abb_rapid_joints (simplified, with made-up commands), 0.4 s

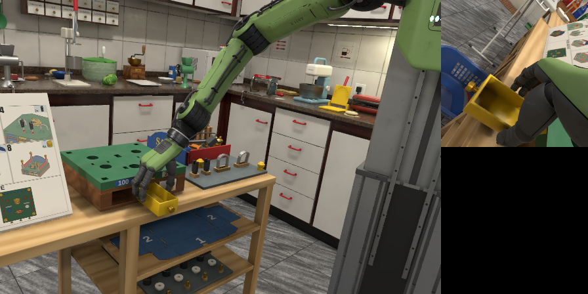R joints -48 63 85 -8 66, 243 -546 843, -2 -12 -99, 99 -17 0, 69, tips 15 5 124, 24 88 126, 6 88 126, -10 41 64. Torso joints 848. Base. Camera 859 24 1225, -81 -51 -28, -56 82 12
MoveAbsJ [-47.9,62.5,85.2,-8.3,65.6], v10, fine, tool0;
g_MoveTo 68.7;
Set_thumb [15.3,4.6,124.4];
Set_index [24.3,88.3,125.6];
Set_middle [6.0,88.4,125.8];
Set_ring [-9.9,41.1,64.2];
Set_torso [847.6];
Set_base [0.0,0.0,0.0];

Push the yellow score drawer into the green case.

MoveAbsJ [-54.1,71.1,91.1,-12.4,73.3], v100, fine, tool0;
g_MoveTo 68.1;
Set_thumb [15.4,5.1,124.5];
Set_index [24.2,89.0,125.5];
Set_middle [6.0,88.1,125.8];
Set_ring [-9.9,40.4,65.7];
